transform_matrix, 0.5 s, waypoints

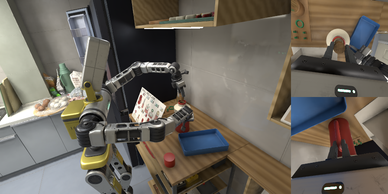R 579 89 962, 12 61 -79, -98 20 0, 14. L 596 177 1135, 26 4 -97, 15 -99 0, 34. Base. Camera 303 -751 1630, 3 89 -46, 99 -9 -12
right matrix: -0.156 -0.981 0.118 0.579 -0.772 0.196 0.605 0.089 -0.617 0.004 -0.787 0.962; gripper: 0.014
left matrix: 0.954 0.153 0.256 0.596 0.148 -0.988 0.039 0.177 0.259 0.000 -0.966 1.135; gripper: 0.034
base: 0.000 0.000 0.000

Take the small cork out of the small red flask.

right matrix: -0.156 -0.981 0.118 0.579 -0.772 0.196 0.605 0.089 -0.616 0.003 -0.787 0.962; gripper: 0.001
left matrix: 0.844 0.488 0.223 0.523 0.472 -0.873 0.127 0.138 0.257 -0.002 -0.966 1.174; gripper: 0.000
